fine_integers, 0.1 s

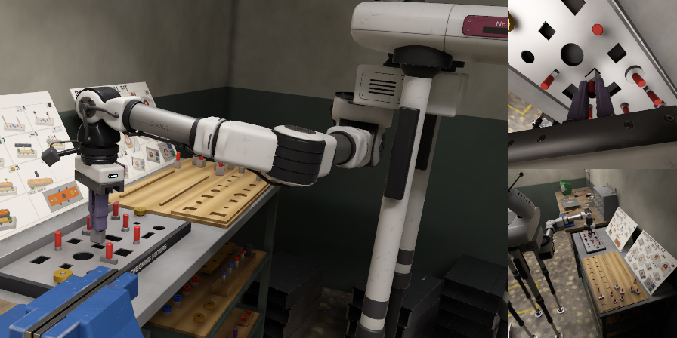R 606 435 936, 0 0 -100, 93 -36 0, 11. Camera -30 1107 1294, 42 -87 -25, -89 -45 9
60562,43465,93625,-25883,-17783,8,1099

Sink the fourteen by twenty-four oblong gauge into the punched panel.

60571,43365,93576,-25998,-17613,8,27
